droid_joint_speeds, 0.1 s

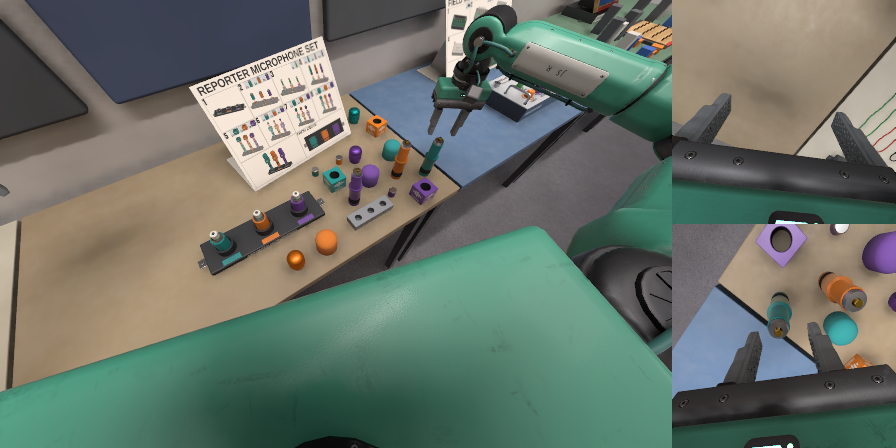R joints 92 74 -87 105 -88 94 -127, 531 -452 173, 0 1 -100, 37 93 1, 50. L joints 99 80 -75 113 -78 112 -107, 448 459 298, -1 0 -100, -60 80 1, 110. Torso joints 591. Base. Camera 118 -20 566, 48 -15 -86, -30 -95 0

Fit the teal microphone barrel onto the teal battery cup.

[-0.01, 0.02, 0.00, -0.06, -0.02, 0.02, -0.15, 0.54, 0.00, 0.00, 0.00, 0.00, 0.00, 0.00, 0.00, 0.00, 0.000, 0.000, 0.000, 0.00]
